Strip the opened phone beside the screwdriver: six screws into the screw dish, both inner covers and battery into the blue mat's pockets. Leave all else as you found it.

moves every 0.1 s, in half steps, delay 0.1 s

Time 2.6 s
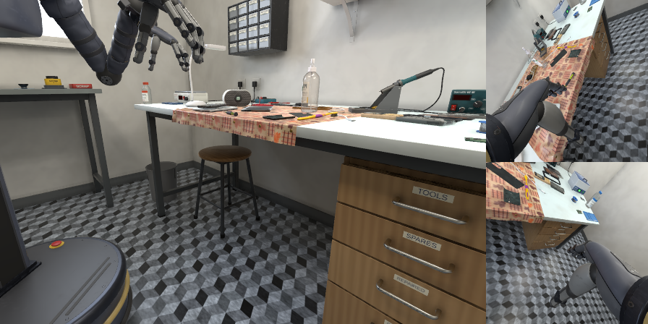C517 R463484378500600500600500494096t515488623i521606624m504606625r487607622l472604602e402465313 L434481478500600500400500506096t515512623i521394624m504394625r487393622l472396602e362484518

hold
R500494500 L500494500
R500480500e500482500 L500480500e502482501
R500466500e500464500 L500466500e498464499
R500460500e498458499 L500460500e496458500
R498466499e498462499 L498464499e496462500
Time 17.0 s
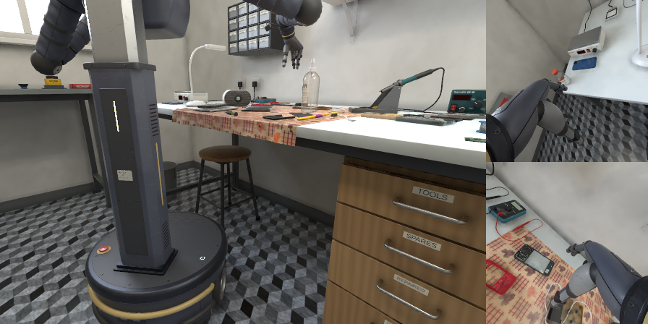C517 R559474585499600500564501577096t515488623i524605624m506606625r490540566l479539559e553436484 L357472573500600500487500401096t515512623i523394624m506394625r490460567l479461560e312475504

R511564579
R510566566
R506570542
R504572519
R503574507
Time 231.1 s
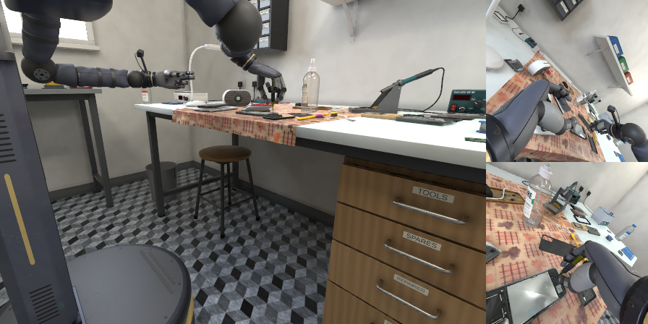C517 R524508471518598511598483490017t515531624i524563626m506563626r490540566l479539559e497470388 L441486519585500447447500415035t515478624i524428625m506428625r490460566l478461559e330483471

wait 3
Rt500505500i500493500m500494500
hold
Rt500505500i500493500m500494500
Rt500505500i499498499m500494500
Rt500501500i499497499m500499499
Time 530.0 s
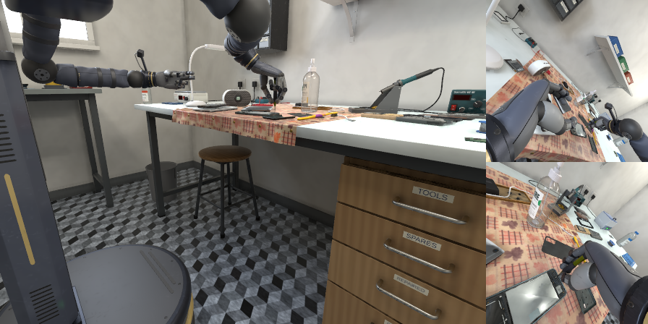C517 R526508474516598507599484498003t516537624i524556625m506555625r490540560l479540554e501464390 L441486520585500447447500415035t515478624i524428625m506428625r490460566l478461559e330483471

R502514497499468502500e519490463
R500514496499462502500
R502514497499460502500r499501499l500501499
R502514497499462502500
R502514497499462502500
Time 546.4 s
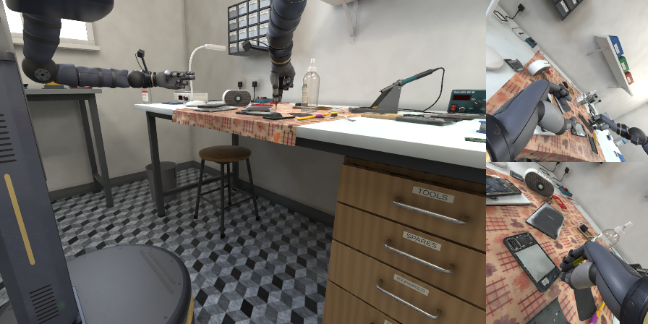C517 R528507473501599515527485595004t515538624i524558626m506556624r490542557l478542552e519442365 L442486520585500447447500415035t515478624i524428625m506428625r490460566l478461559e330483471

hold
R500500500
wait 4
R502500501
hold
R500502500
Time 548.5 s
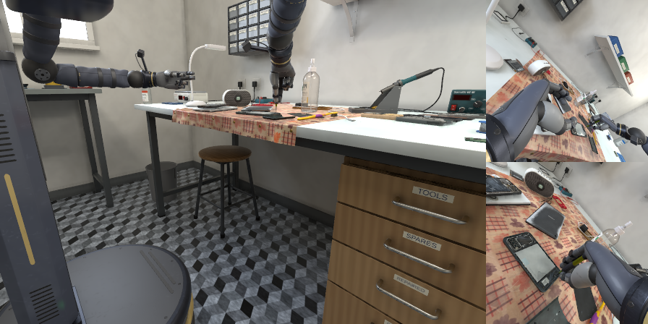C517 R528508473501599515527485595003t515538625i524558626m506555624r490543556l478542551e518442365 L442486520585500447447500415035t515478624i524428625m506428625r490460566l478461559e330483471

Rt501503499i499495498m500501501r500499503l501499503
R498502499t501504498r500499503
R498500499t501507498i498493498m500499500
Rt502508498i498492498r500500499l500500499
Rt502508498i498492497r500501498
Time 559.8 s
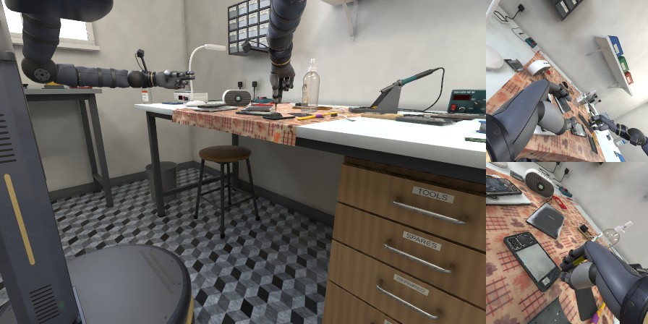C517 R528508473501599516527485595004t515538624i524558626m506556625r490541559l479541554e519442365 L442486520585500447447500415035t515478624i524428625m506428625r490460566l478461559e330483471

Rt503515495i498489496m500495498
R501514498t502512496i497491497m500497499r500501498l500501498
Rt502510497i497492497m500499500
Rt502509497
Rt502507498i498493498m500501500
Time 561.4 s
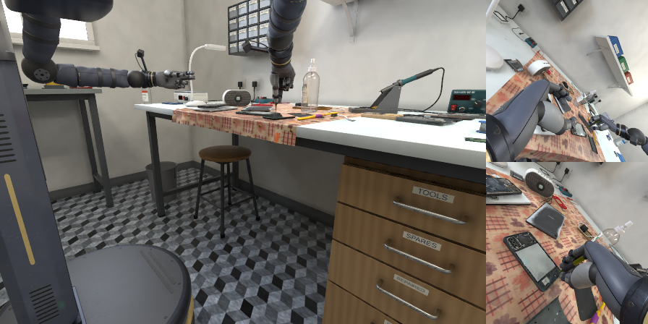C517 R528508473501599515526485595003t515538624i525558626m506554624r490543556l478542551e519441366 L442486520585500447447500415035t515478624i524428625m506428625r490460566l478461559e330483471

R501516498499484502500t502506498
R501516498497478501500l500499501
R499516497497472501500r499500501
R502516497498468499500t502507498i498491497
R502516497498464499500t501508498
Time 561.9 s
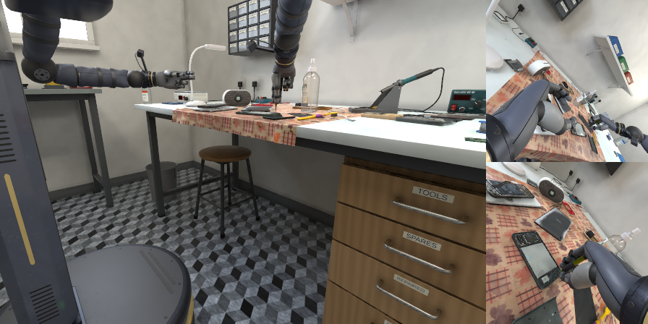C517 R528508473498599515510485598003t516538624i524558626m506555624r490543557l478541552e520437368 L442486520585500447447500415035t515478624i524428625m506428625r490460566l478461559e330483471

R502516497497462501500m500499500r500500499l501501499
R501516498499462502500
R501514498499460502500i498492497m500499500r500501499l500501499
R501514498497460501500t500506498m500501500
R500516500497464501500t500505499i498494498l500499501
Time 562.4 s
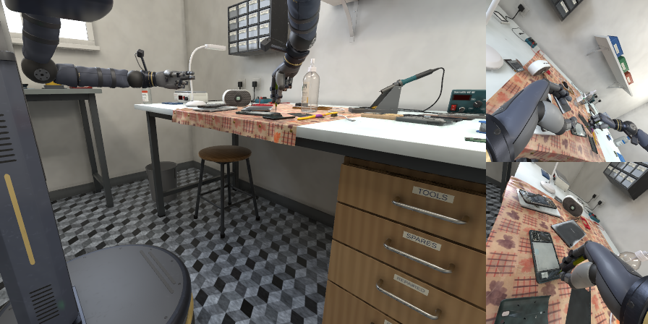C517 R529508473493599514476485596003t516538624i525558626m506555624r490543556l478542551e519441372 L442486519585500447447500415035t515478624i524428625m506428625r490460566l478461559e330483471

R501514498497468501500t500504499r500499502
R501514498498472499500t500506498i498493497l501499502
R501514498500478500500t499505498i499493498
R501514498500484500500
R501514498497490501500t499509497i499491497m500499500
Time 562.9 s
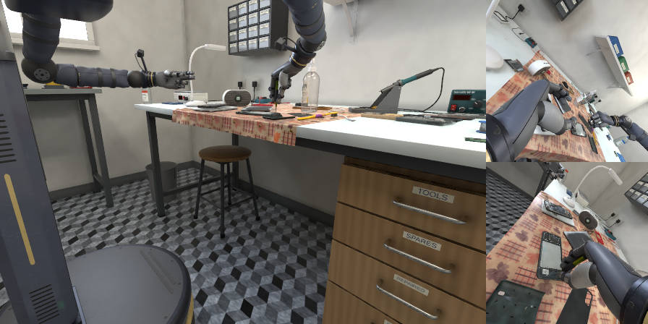C517 R529508473490599512450485585004t517537625i524558626m506555624r490542558l478541553e517444380 L442486520585500447447500415035t515478624i524428625m506428625r490460566l478461559e330483471

R501514498497494501500t499511497i498491497m500498500r500500499l500501499
Rr500501498
Rm500498499l500501498
Rt498508497i498493497m500499499
Rt498505498i499494498m501500500
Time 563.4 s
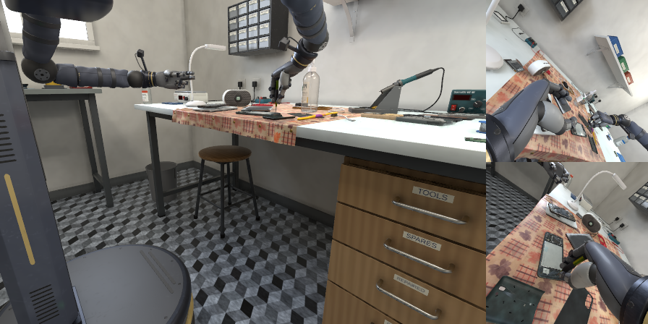C517 R529508473489599511446485583003t517538625i524558626m506555624r490543557l478542551e516444382 L442486519585500447447500415035t515478624i524428625m506428625r490460566l478461559e330483471

Rt498504498i499495498m500501500r500499501l501499501
Rt498504499
Rt499502499i499498499
Rt500500501i500501500r500501499l500501499
Rt500499500i500502500m500502500
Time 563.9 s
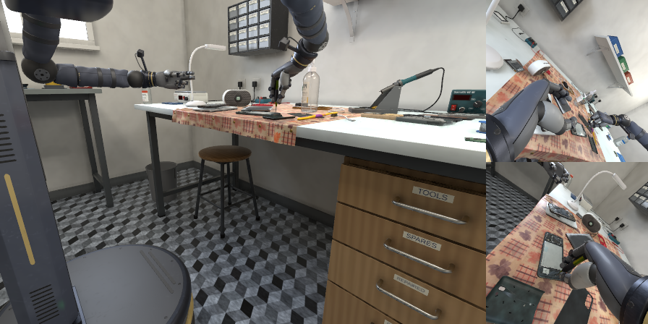C517 R529508473489599511446485583005t516537624i524558626m506555624r490542557l478541552e516444382 L442486520585500447447500415035t515478624i524428625m506428625r490460566l478461559e330483471

Rt500497500i500503500m500503500
Rt500496499i500504500m500505500
Rt500495500i499503500m500505501r500499502l501498502
R499514497t499497500i499501500r500497504l500499503
R499514497498500499500r500498506l501498506
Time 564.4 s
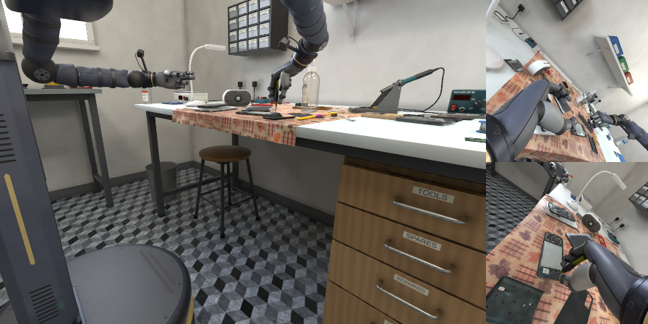C517 R529508473489599511446485583015t516532624i524563626m506561625r490542557l478541552e516444382 L442486520585500447447500415035t515478624i524428625m506428625r490460566l478461559e330483471

R500514496498514499500r500499503l500500504
R500514496498534499500m501500500r500500502l500500502e508496458
R499516494498548499500r500500502l500500502e510488447
R497516493498556499500e514478449
R497516493497558501500r500500502e515466462
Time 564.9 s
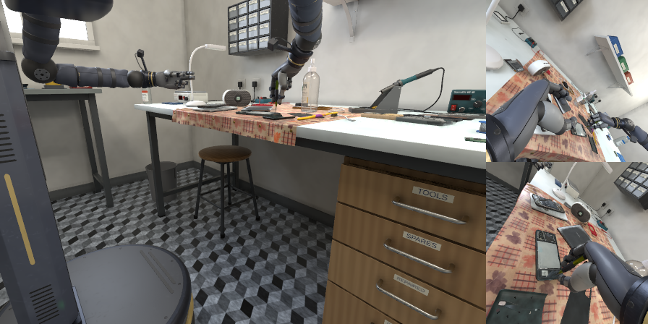C517 R529508473493599513471485594016t515532625i524563626m507562625r490541563l478540557e518442375 L442486519585500447447500415035t515478624i524428625m506428625r490460566l478461559e330483471

R496516495499548502500r500500502l500500501e515460481
R495516497500538500500r500500502e512462493
R496516495499536502500e505482496
R496516495499534502500l501499501e498506492
R495516497497536501500e490534486
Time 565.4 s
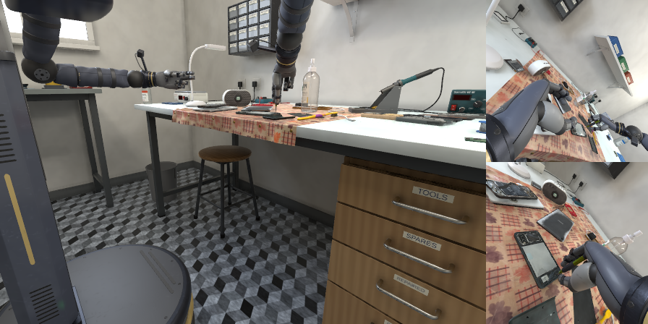C517 R528508473499599515511485598016t515532625i524563626m507562625r490541565l478540559e522433369 L441486520585500447447500415035t515478624i524428625m506428625r490460566l478461559e330483471

R495516497497546501500e479568481
R497516498497554501500e471578486
R499516497498562499500e470570502
R498516499500572500500e472560522
R497516501500582500500
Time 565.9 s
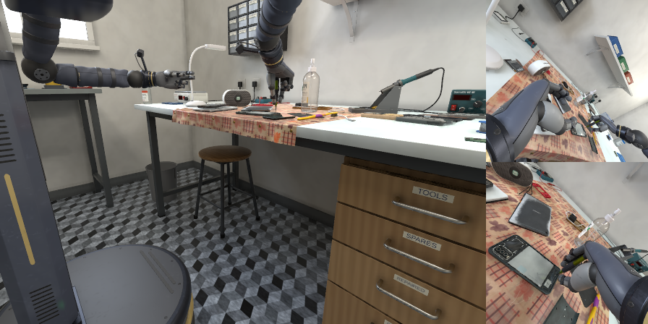C517 R528508473506599514556485581016t515532625i524563626m507562625r490541566l479539559e517446366 L442486519585500447447500415035t515478624i524428625m506428625r490460566l478461559e330483471

R497514501497584501500
R496514502497584501500
R498514503497584501500e462536585
R496514502497578501500e462526585
R496514502498564499500e463520572
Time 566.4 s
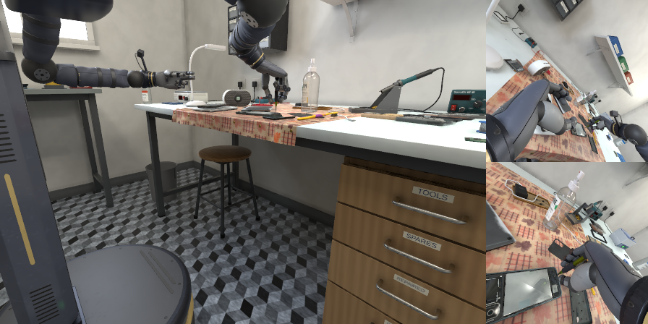C517 R527508473514599507597485518016t515532625i524563626m507562625r490541566l479539559e508459383 L442486520585500447447500415035t515478624i524428625m506428625r490460566l478461559e330483471

R497514501497544501500
R501514498497522501500
hold
R499514497
hold
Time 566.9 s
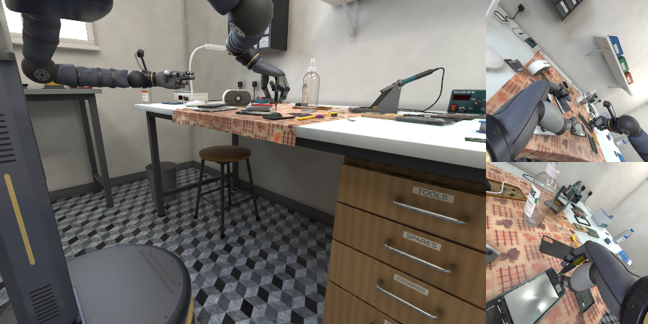C517 R527508474516599502598485491016t515532625i524563626m507562625r490541566l479539559e502461394 L442486520585500447447500415035t515478624i524428625m506428625r490460566l478461559e330483471

hold
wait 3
Rt500505500i500494500m500495500
hold
Rt500505500i500494499m500495500
Rt500504499m499499500
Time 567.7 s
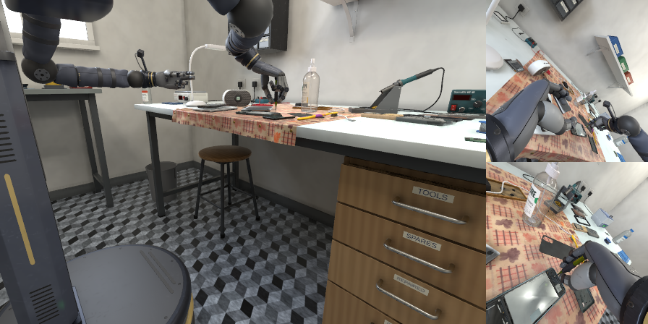C517 R527508474516599502598484492008t515535625i524559626m507558625r490541566l479539559e502461394 L442486520585500447447500415035t515478624i524428625m506428625r490460566l478461559e330483471

Rt501511496i499494497m499497498r500500498l500500498
Rt502518493i498491496m499494496r500500497
Rt502518492i498490496m500494496l501500497
Rt502518493i498489496m500495498r500500497
Rr500500497l501501497
hold
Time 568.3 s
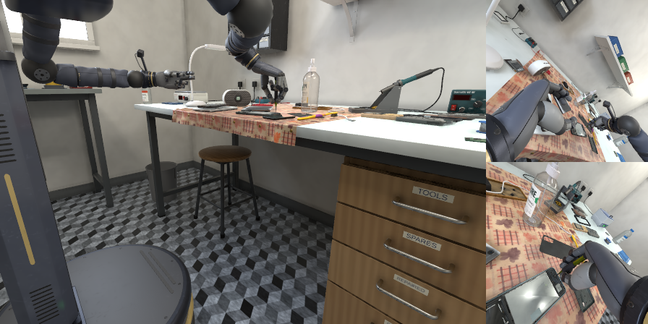C517 R527508474516599502598485492003t515538624i524558625m506554623r490540563l479539557e502461394 L441486520585500447447500415035t515478624i524428625m506428625r490460566l478461559e330483471

Rr500500497l500500498
R501512498l500500498
R501506498t503518493r500501497l500500498
R503500499
R503498499
R501496498i497489496r499501498l500501499
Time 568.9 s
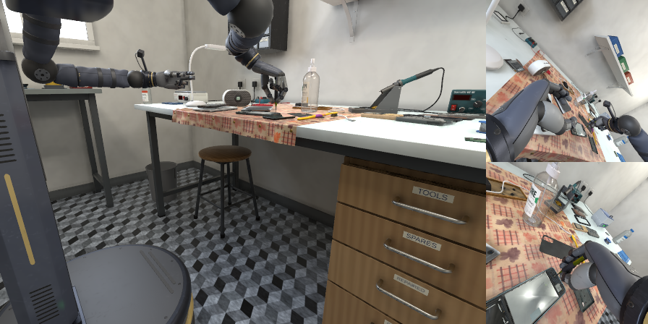C517 R527508474515599502599485492002t515538624i525557625m506554623r490541558l479540553e502461394 L442486520585500447447500415035t515478624i524428625m506428625r490460566l478461559e330483471

Rt502513495i497490497m500498499
R498498499t502512496i497491497
Rr500502499l500501499
hold
hold
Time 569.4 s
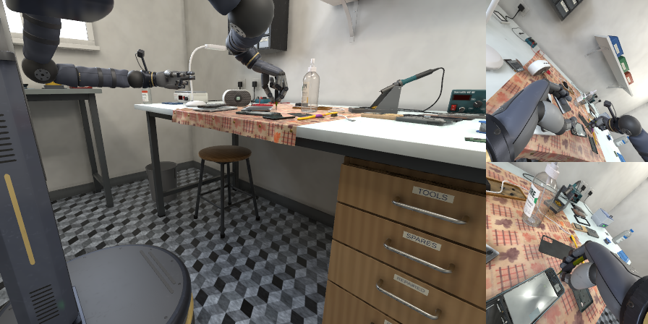C517 R527508473515599502599485492003t515538624i524558626m506554624r490542556l478541551e503461394 L442486520585500447447500415035t515478624i524428625m506428625r490460566l478461559e330483471

hold
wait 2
R500500500500484500500t502511497m500499500
R500500500500470500500
R500500496500466500500
R502500497502464501500t502510496i498491497
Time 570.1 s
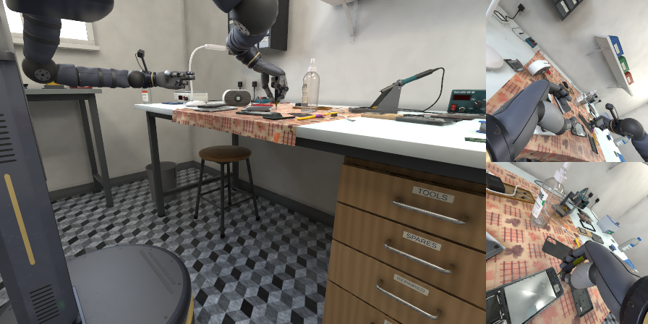C517 R527508474515599504599485506003t515538624i524558626m506555624r490543556l478542551e504461390 L442486520585500447447500415035t515478624i524428625m506428625r490460566l478461559e330483471

R501500498502464501500t502508497i498493498e520486461
R500498500500466500500m501500500
R500498500500466500500t502507498i498492497
R501500498500464500500
R504500498500464500500
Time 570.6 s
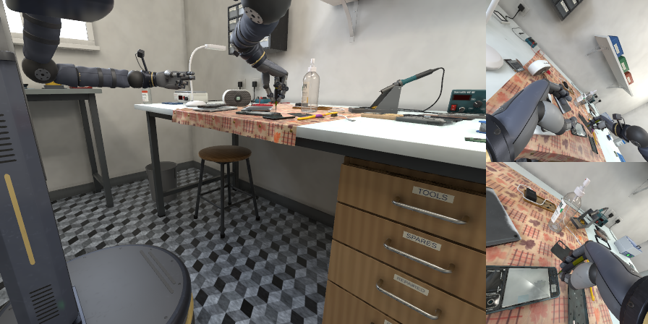C517 R527508473512599508591485539004t516538624i524558626m506555624r490543556l478542551e509458380 L442486520585500447447500415035t515478624i524428625m506428625r490460566l478461559e330483471

R503498499500466500500
R501500498502466501500
R501500498502464501500e517476470
R501498498500464500500t501508497
R503498499500466500500
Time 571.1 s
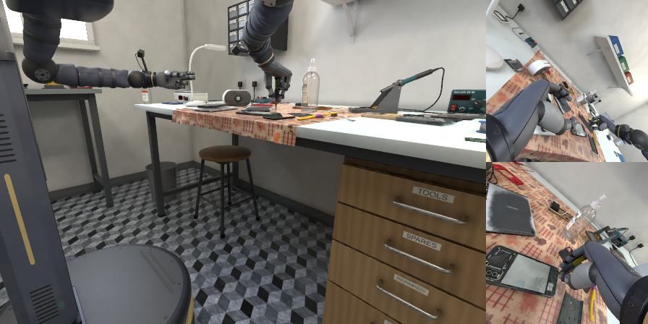C517 R527507473509599512573485567004t516537624i524558626m507555624r490543556l478542551e513453371 L442486520585500447447500415035t515478624i524428625m506428625r490460566l478461559e330483471

R502500501500466500500
R502500501500466500500t501509497m499500500
R501500498499466502500t501511497i498491497m499499500
R501500498501464503500t502511496i498490496m500498499
R501500498502464501500t502513496i498489496
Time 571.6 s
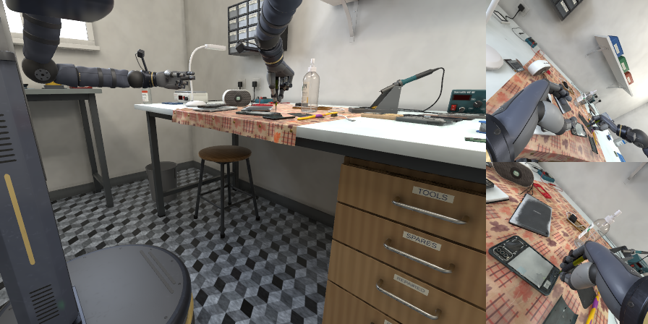C517 R528507473504599514547486587003t515538624i524558626m506554624r490543556l478542551e516447366 L442486520585500447447500415035t515478624i524428625m506428625r490460566l478461559e330483471

R503498499500468500500t502511496i498490496
R503498499500480500500t502510497i498491497m500499500
Rt502509497
hold
Rt501508497i498491497m500500499
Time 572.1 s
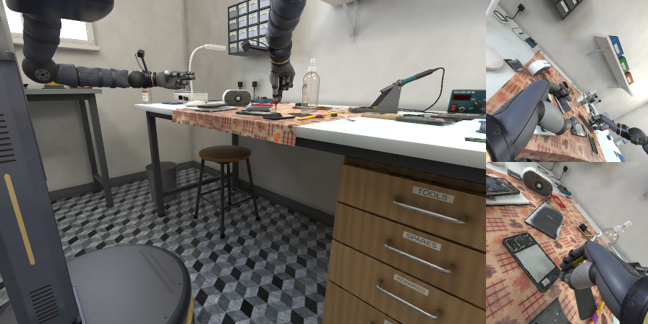C517 R528507473501599515529486595003t516538624i524558626m506554624r490543556l478542551e519441366 L442486520585500447447500415035t515478624i524428625m506428625r490460566l478461559e330483471

hold
Rt501507498i498492497
Rt501509497i498491497
Rt502512496i498490496m500498499
hold
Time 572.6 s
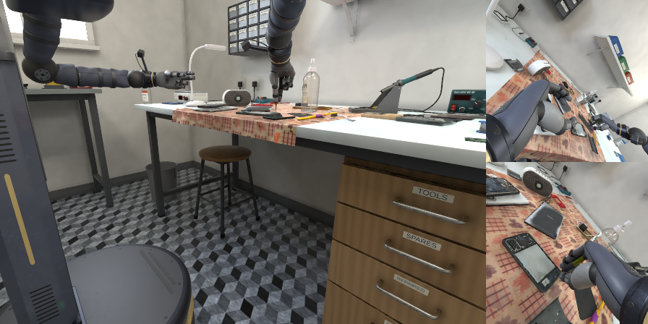C517 R528507473501599515529486595004t515538624i524558626m506555624r490543556l478542551e519441366 L442486520585500447447500415035t515478624i524428625m506428625r490460566l478461559e330483471

hold
Rt502512496
hold
hold
hold
hold
R500500500
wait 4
R500500500
hold
hold
R500502500
hold
R501502498
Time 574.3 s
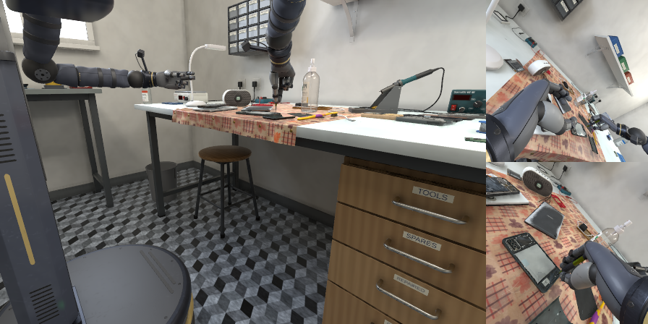C517 R528508473501599515529486595003t515538624i524558626m506555624r490543556l478542551e519442366 L442486520585500447447500415035t515478624i524428625m506428625r490460566l478461559e330483471

hold
R501502498
R500504500e502496501
Re502496501
Rt503514495i497488496m500497499
Rt503516494i497487495m500496499
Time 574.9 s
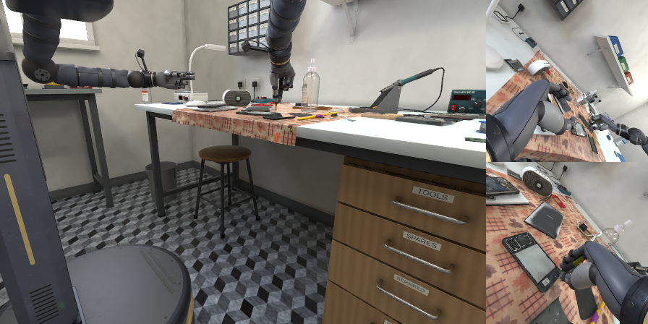C517 R528508473501599515529485595003t515538624i524558626m506555624r490543556l478542551e519441366 L442486520585500447447500415035t515478624i524428625m506428625r490460566l478461559e330483471

Rt503518494i497486495
Rt503517494i497487495
Rt503515495i497488496m500497499
Rt502512495i498490496m500498499
Rt502510497i498491497m500499500
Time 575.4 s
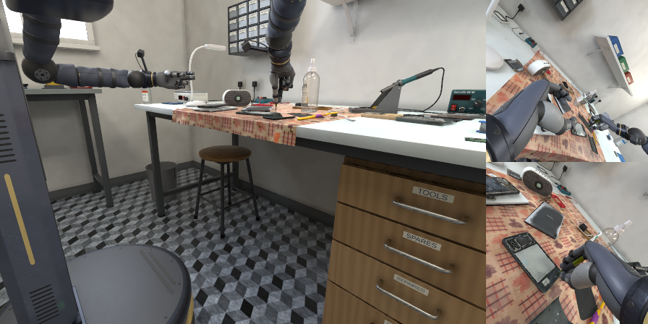C517 R528508473501599515529485595002t515539624i524558626m506554624r490543556l478542551e519441366 L442486520585500447447500415035t515478624i524428625m506428625r490460566l478461559e330483471

Rt502508497m500501500
Rt502507498i498492497
hold
hold
Rt502509497i498490497m500499500
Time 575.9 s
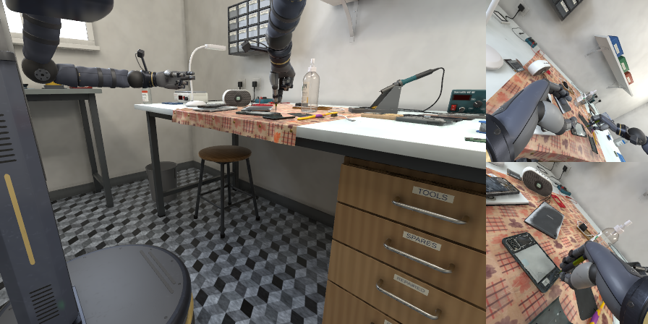C517 R528508473501599515529485595003t515538624i524558626m506555624r490543556l478542551e519441366 L442486520585500447447500415035t515478624i524428625m506428625r490460566l478461559e330483471

Rt502510497
R499502497i497490496
R499500497
Rt502508498i498492497
R500502500t502507498m501500500
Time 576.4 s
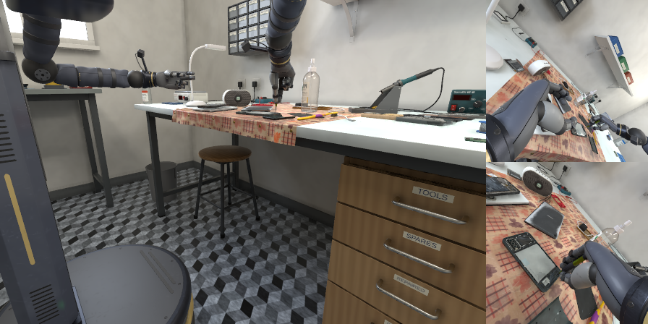C517 R528508473501599515529485595003t515538624i524558626m506555624r490543556l478542551e519441366 L442486520585500447447500415035t515478624i524428625m506428625r490460566l478461559e330483471

R500504500
Ri498492497
Rt502506498i498493497m500501500
Rt501505498r500499501l500500501
hold
Rt502508497i497491497m500499500
Rt502514495i497489496m500497499
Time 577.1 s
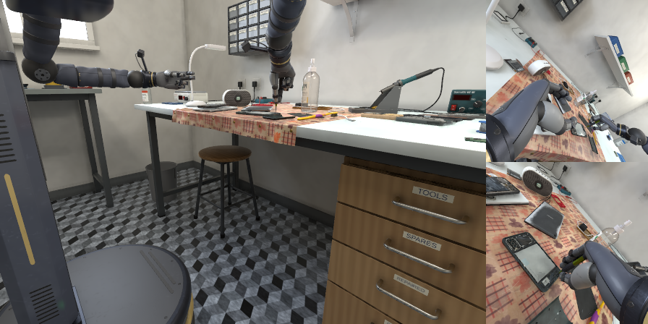C517 R528508473501599515529485595004t516538624i525558626m506555624r490543556l478542551e519441366 L442486520585500447447500415035t515478624i524428625m506428625r490460566l478461559e330483471

Rt503517493i497487495m500495498
Ri497486495
R500504500t503517494r500501499
Rt503516494l501500499
Ri497487495
Rt502514495i497489496m499497499
R499508497t502512496m500498499
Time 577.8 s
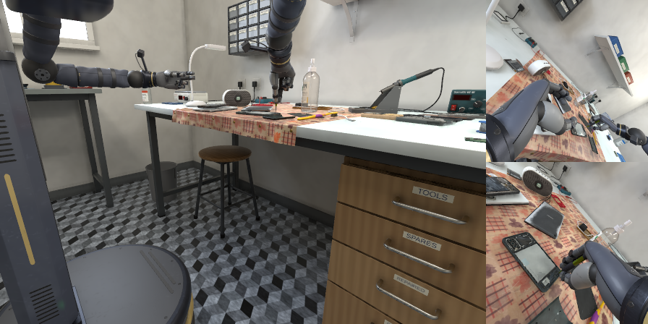C517 R528508473501599515529485595002t516538624i525557626m506554624r490543556l478542551e519441366 L442486520585500447447500415035t515478624i524428625m506428625r490460566l478461559e330483471

R499514497t502511496i497490496
R500516496
Rt502511497m500499500
Rt502512496i498489495m500498499
Rt502513495i497488495m500497499
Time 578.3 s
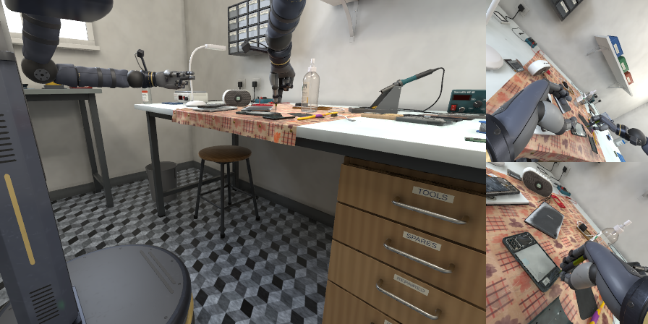C517 R528508473501599516529485595003t516538624i524558626m506555624r490543556l478542551e519441365 L442486520585500447447500415035t515478624i524428625m506428625r490460566l478461559e330483471

hold
Ri497488496
Rt503516494i497486495m500496498
Rt503517494
hold
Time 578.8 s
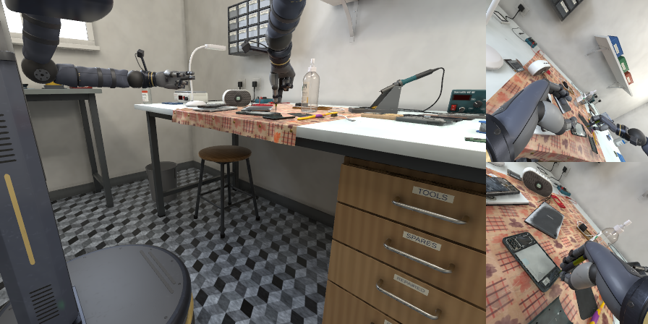C517 R528508473501599516529485594002t516539624i524558626m506554624r490543556l478542551e519441365 L442486520585500447447500415035t515478624i524428625m506428625r490460566l478461559e330483471

Rt502516494
Rt502515494i498487495
Rt502514495m500497499
Ri498488495m500498499
Rt501513495i497487495
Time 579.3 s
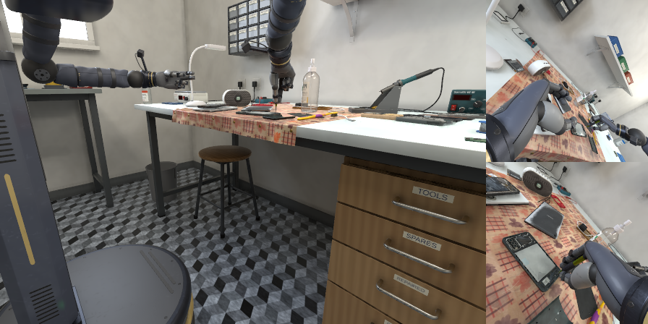C517 R528508473501599516529485594002t516539624i525558626m506554624r490543556l478542551e519441365 L442486520585500447447500415035t515478624i524428625m506428625r490460566l478461559e330483471

Rt501512496i497488496
hold
hold
R499514497497498501500
R499516497498494499500t502511496i497489496m500498500
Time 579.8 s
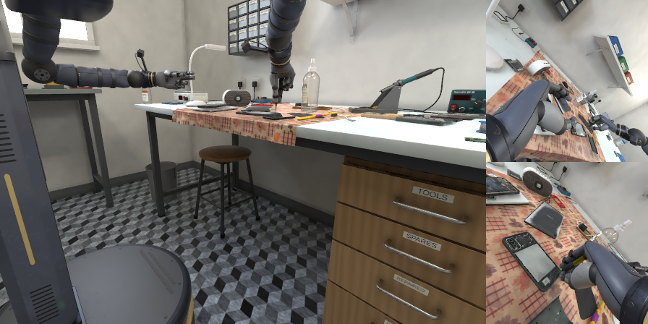C517 R528508473501599516529485595002t516539624i525557626m506555624r490543556l478542551e519441365 L442486520585500447447500415035t515478624i524428625m506428625r490460566l478461559e330483471

R499516497498488499500t502510497i497490496
R500516496497482501500m500499500
R502516497496476502500t501509497
R502516497497470501500i498490496
R502516497497466501500t501508498
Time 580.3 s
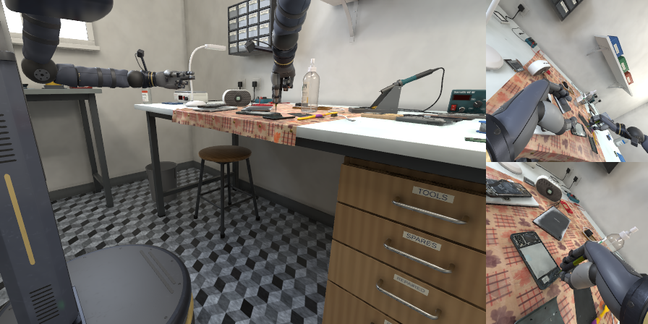C517 R528508473499599515513485598003t516538624i524558626m506554624r490543556l478542551e520437367 L442486520585500447447500415035t515478624i524428625m506428625r490460566l478461559e330483471

R502516497497466501500t501509497
R502516497497464501500t501510497i497488496
R502516497497460501500
R501516498499460502500t500509497i497489496
R500514500499460502500
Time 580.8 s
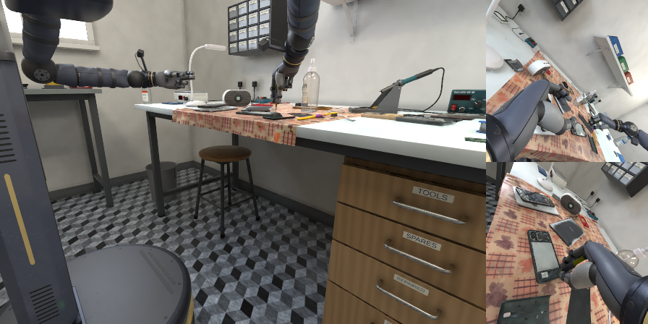C517 R529508473495599514479485597003t517538624i524558626m506554624r490543556l478542551e520439370 L442486519585500447447500415035t515478624i524428625m506428625r490460566l478461559e330483471

R500514500497462501500t500508497i498490496m500501500
R501516498498468499500i498491497m500502501
R501514498500474500500
R501514498497478501500t500511496i497488495m500499500
R501514498497484501500t500513495i497487495m500498499
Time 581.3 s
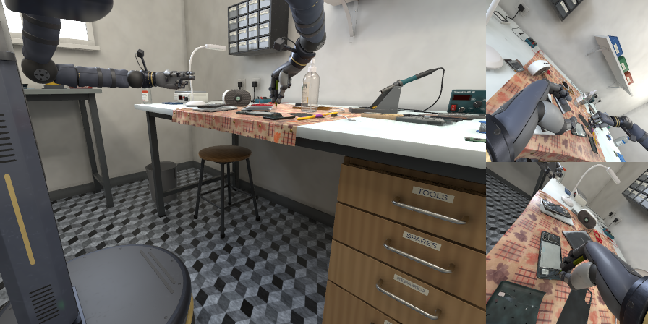C517 R529508473490599512452484586003t516538624i524558626m506554624r490543556l478542551e517443378 L442486520585500447447500415035t515478624i524428625m506428625r490460566l478461559e330483471

R501514498498488499500
Rt501514495i498486495m500498499
R499514497t501515494
hold
Rt502515495m500497499
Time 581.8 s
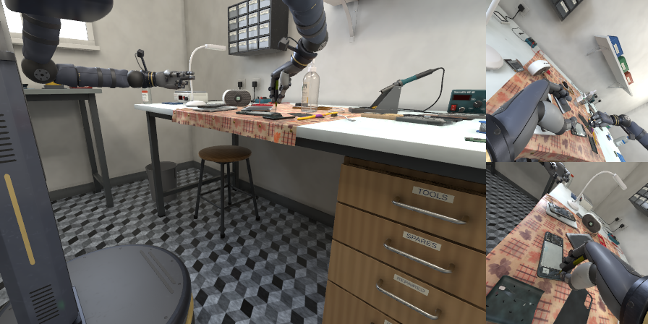C517 R529508473490599511446485583002t515539624i525557626m506554624r490543556l478542551e517443382 L442486520585500447447500415035t515478624i524428625m506428625r490460566l478461559e330483471

hold
Ri497491497m500494498
hold
Rt502512496i497493497m500496498
Rt502509497i498493498m500497499
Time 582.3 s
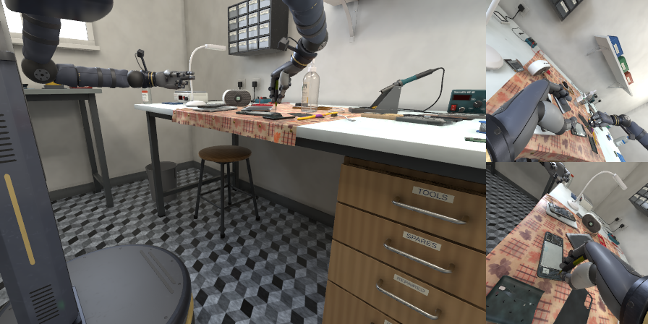C517 R529508473490599511446485583002t514539624i525557626m506555625r490543556l478542551e517443381 L442486520585500447447500415035t515478624i524428625m506428625r490460566l478461559e330483471

Ri498493498m500498499
Rt501507498i498494498
Rt500504499i499496499m500499500
Rt500501500i500499500m500499500
Rt500499500i500501500m500501500
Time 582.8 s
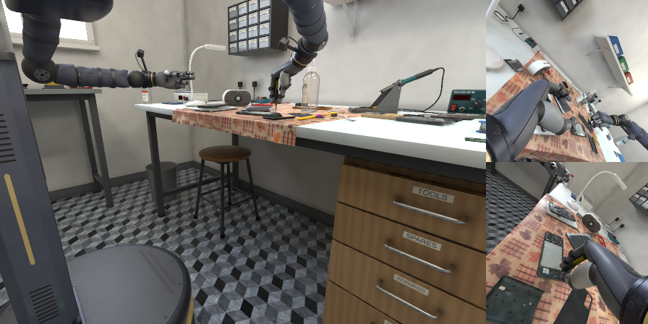C517 R529508473490599511446485583003t515538624i525558626m506555625r490543556l478542551e517443381 L442486520585500447447500415035t515478624i524428625m506428625r490460566l478461559e330483471

Rt500498500i500502500m500503500
Rt500497500i500504500m500505500
Rt500494500i500506499m500508500r500499501l500499501
Rt500492500i499507499m500510500r500499502
Ri499504499m500507501r500498506l500499504
